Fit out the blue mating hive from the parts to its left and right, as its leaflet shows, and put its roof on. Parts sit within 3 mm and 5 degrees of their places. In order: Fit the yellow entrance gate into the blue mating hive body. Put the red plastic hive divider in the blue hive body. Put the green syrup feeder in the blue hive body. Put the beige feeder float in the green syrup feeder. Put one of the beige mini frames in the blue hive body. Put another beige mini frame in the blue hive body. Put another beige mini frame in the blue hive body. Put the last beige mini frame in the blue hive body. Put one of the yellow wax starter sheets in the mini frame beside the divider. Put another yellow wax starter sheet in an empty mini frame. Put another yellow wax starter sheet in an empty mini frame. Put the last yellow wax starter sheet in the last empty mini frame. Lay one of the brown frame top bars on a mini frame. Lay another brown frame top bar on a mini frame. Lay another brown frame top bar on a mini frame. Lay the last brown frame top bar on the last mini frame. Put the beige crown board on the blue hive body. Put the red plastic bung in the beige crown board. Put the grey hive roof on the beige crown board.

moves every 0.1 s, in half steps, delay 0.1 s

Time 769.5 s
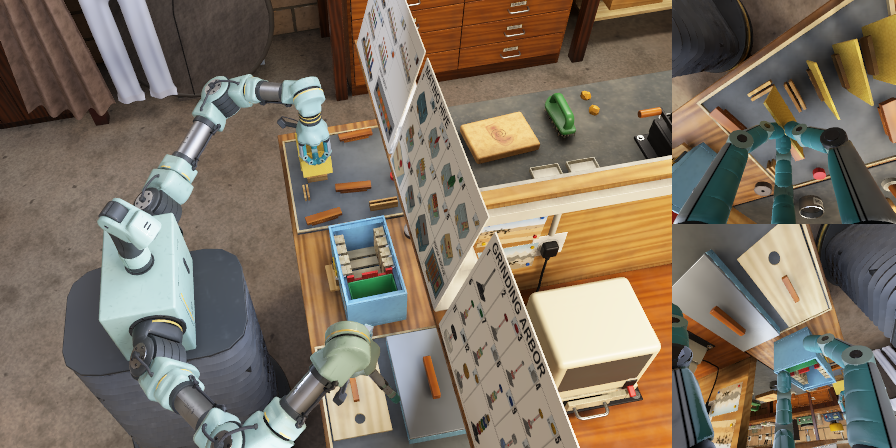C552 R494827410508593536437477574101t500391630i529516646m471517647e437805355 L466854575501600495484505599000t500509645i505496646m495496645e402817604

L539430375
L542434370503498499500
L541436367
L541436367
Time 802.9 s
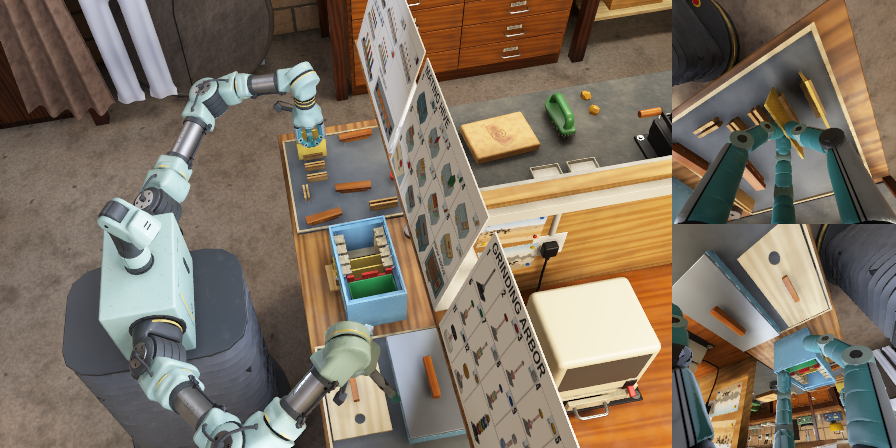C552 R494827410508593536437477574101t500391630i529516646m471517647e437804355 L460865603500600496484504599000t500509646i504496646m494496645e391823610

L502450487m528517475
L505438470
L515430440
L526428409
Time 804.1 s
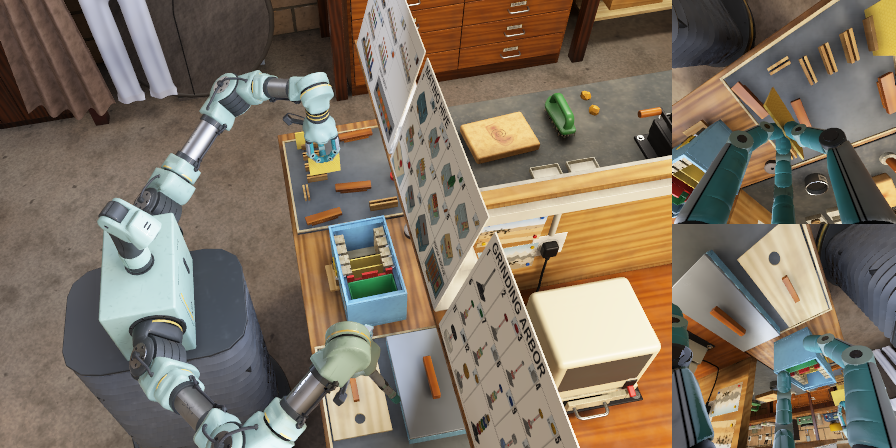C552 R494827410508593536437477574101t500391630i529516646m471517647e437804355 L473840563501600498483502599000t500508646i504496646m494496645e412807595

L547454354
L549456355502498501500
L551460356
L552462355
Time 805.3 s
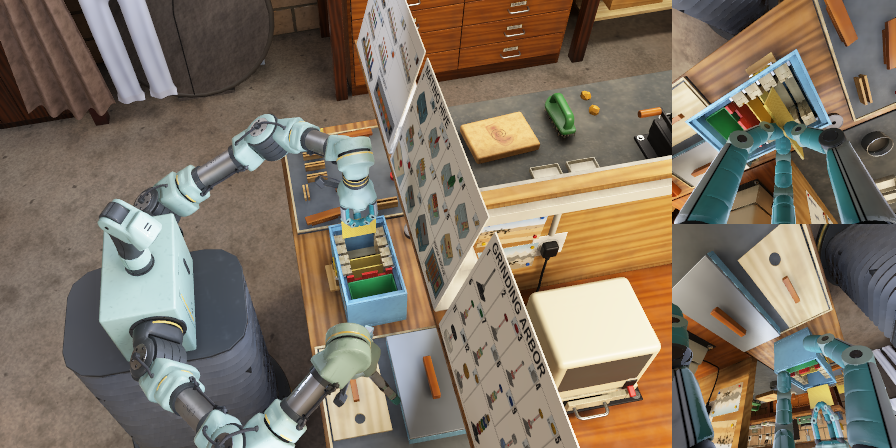C552 R494827410508593536437477574101t500391630i529516646m471517647e437804355 L495831502500600500482500598000t500508646i504496646m494496645e441796544

hold
hold
hold
hold
hold
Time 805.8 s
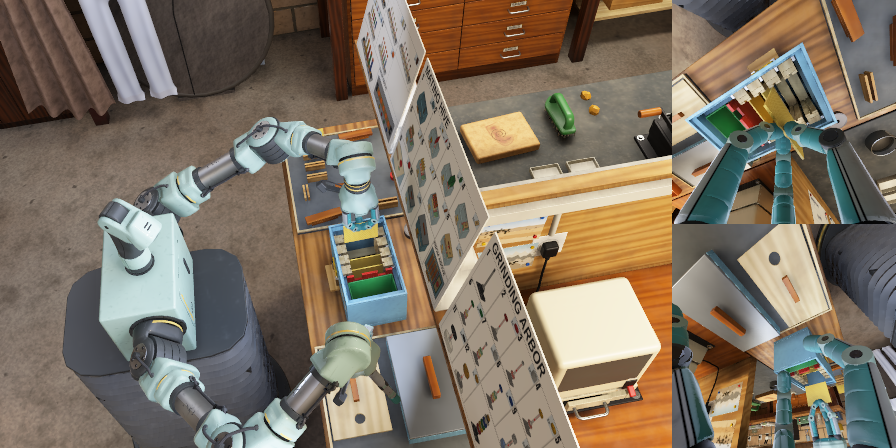C552 R494827410508593536437477574101t500391630i529516646m471517647e437804355 L495833501500600500482500598000t500508646i504496646m494496645e442797542

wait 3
L495498504
L494498506
hold
hold
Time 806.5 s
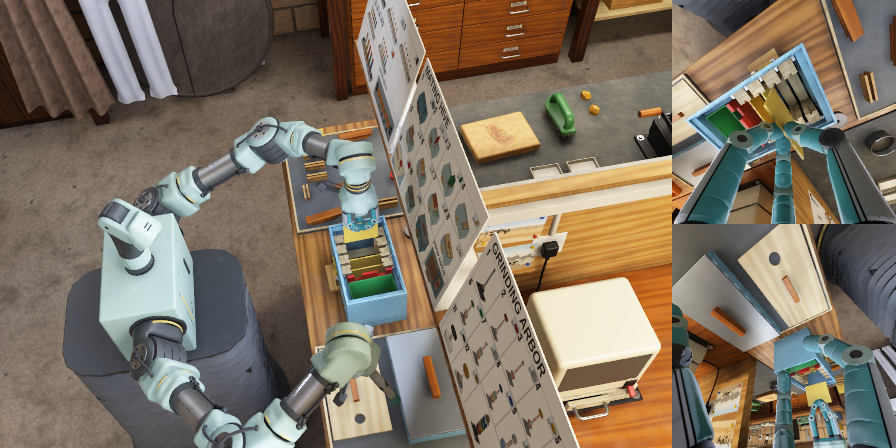C552 R494827410508593536437477574101t500391630i529516646m471517647e437804355 L495833501500600500482500598000t500508646i504496646m494496645e442797542

hold
hold
L496506502498498499500
L497516505496496499500
L497526505e512536518
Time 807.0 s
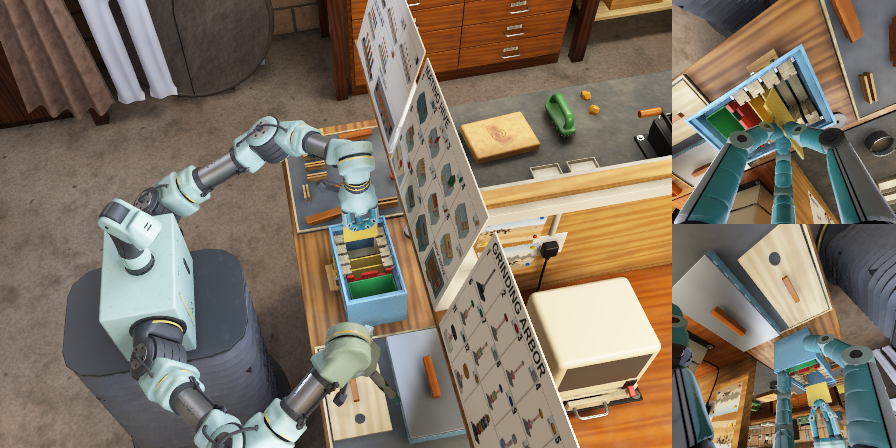C552 R494827410508593536437477574101t500391630i529516646m471517647e437804355 L495833501500600500482500598000t500508646i504496646m494496645e442797543

L497530505497498498500
L498524503498500499500
hold
hold
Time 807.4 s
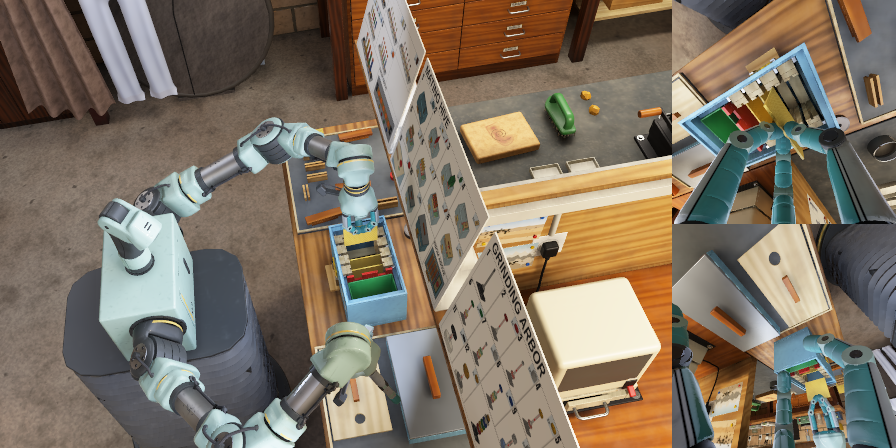C552 R494827410508593536437477574101t500391630i529516646m471517647e437804355 L495837502501600498480502598000t500508646i504496646m494496645e444802546

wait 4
L496498502
hold
hold
hold
L497500501498502499500
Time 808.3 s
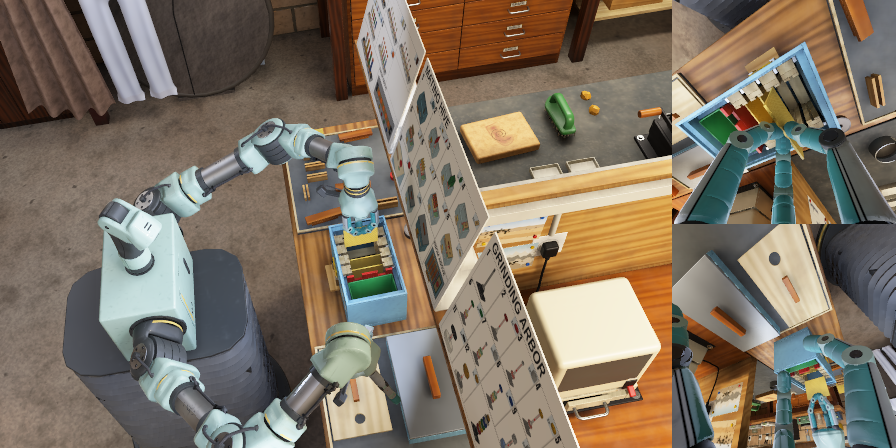C552 R494827410508593536437477574101t500391630i529516646m471517647e437804355 L495838502501600498481502598000t500508646i504496646m494496645e444803546

L497504501
L497508501
L498510503500502500500
L498510503
L496510502
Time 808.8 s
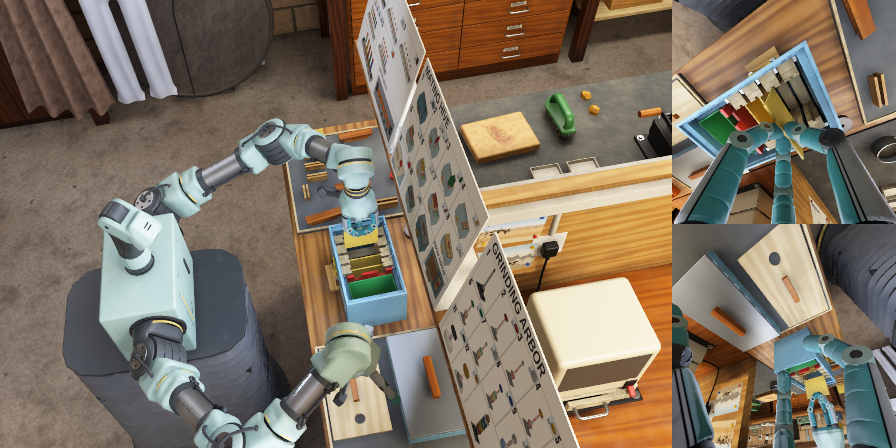C552 R494827410508593536437477574101t500391630i529516646m471517647e437804355 L495839502501600497482503598000t500508646i504496646m494496645e444804547

L496508502
hold
L497502501
hold
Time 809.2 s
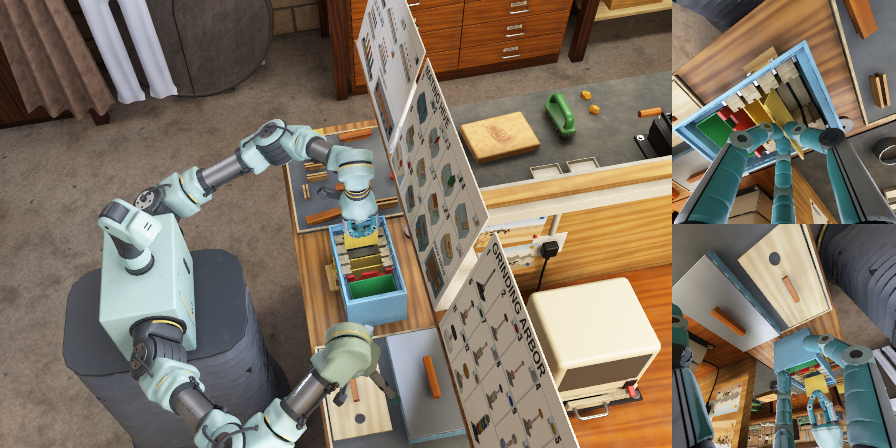C552 R494827410508593536437477574101t500391630i529516646m471517647e437804355 L495841502501600497482503598000t500508646i504496646m494496645e445805548

hold
hold
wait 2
L496510502
L496524502
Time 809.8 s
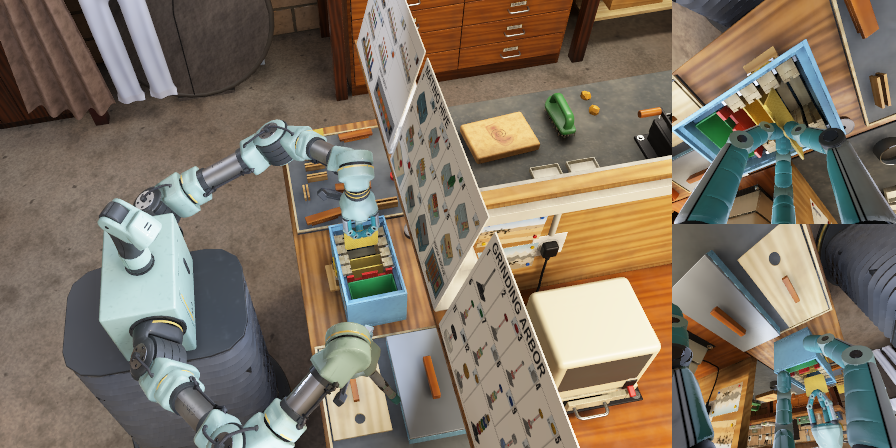C552 R494827410508593536437477574101t500391630i529516646m471517647e437804355 L495841502501600497482503598000t500508646i504496646m494496645e445805547

L496544502
L497560501
L497570501
L497574501
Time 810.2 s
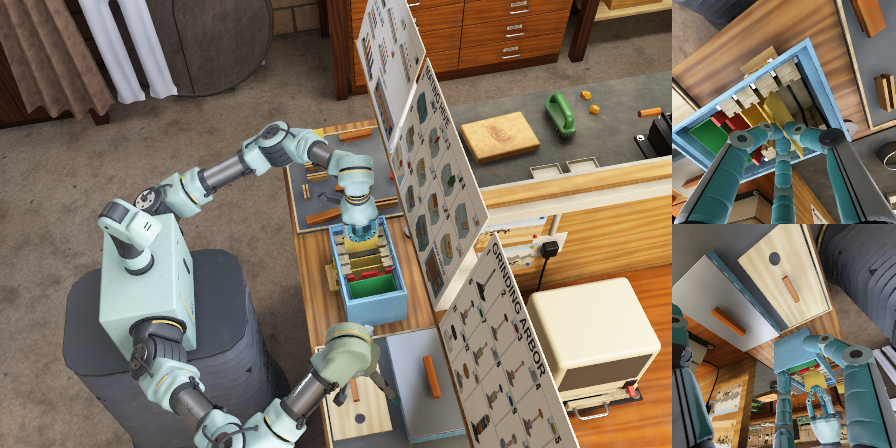C552 R494827410508593536437477574101t500391630i529516646m471517647e437804355 L495846502501600497482503598000t500508646i504496646m494496645e446809549

L497564501
L497552501
L497530501
hold
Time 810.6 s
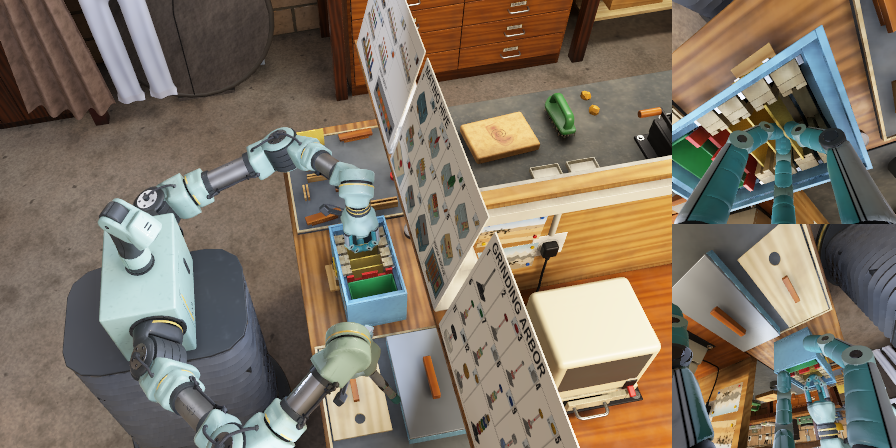C552 R494827410508593536437477574101t500391630i529516646m471517647e437804355 L495857502501600497482503598000t500508646i504496646m494496645e447817552

hold
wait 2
Lt500487492i485510488m516510489
Lt500501500i499500500m501500500
Lt500501500i501499500m499499500
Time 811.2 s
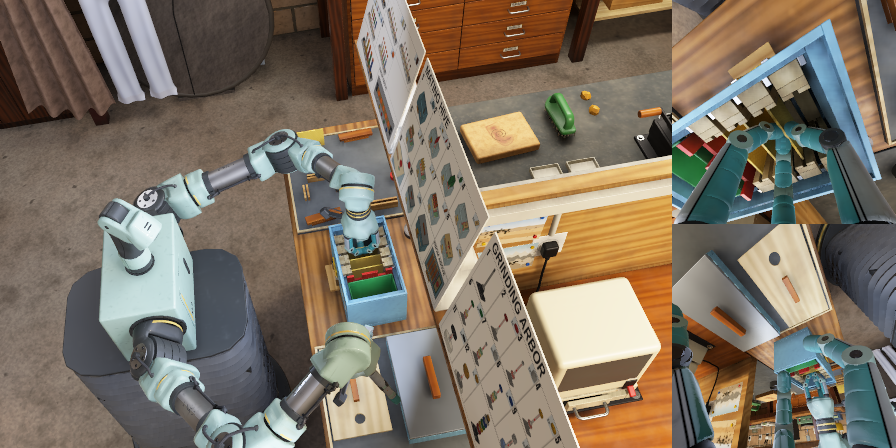C552 R494827410508593536437477574101t500391630i529516646m471517647e437804355 L495859501501600497482503598000t500509646i505496646m494496645e448818552

Lt500502500i502499500m498499500
Lt500503499i503499499m497499499
Lt500507500i508496500m493497500
Lt500509500i508496500m493497501
Lt500505500i507497500m493497501
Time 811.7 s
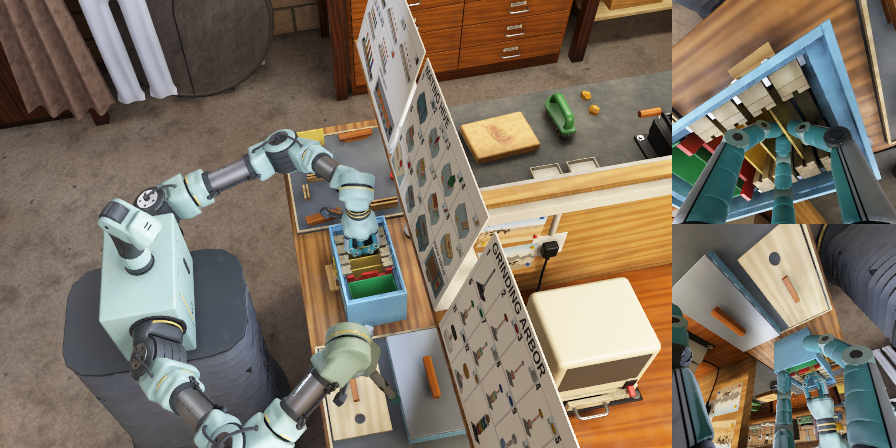C552 R494827410508593536437477574101t500391630i529516646m471517647e437804355 L495859501501600497482503598008t500514646i509494646m491494645e448818552

Lt500502500i504499500
hold
L496490502i503499501
L496474502
